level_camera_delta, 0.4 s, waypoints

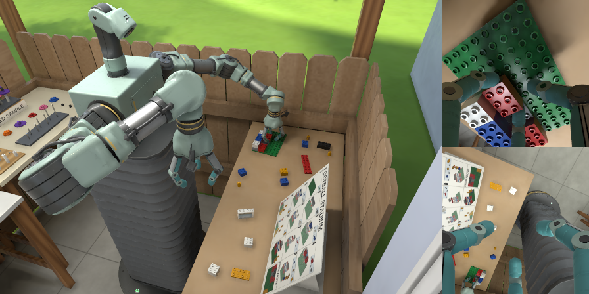R -84 533 536, 0 100 0, -89 0 45, 60, tips 0 -38 146, 33 19 147, -33 19 146. L 215 984 1251, -2 100 6, 89 5 -45, 43, tips 0 25 144, 31 -13 146, -28 -10 145. Base. Camera 1014, -3 64 77, 100 5 0

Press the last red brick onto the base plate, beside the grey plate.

R500500500500500500501t500501500i501499500m500500500 L498501498499500504485t500500500i488502497m509500498 B500500500
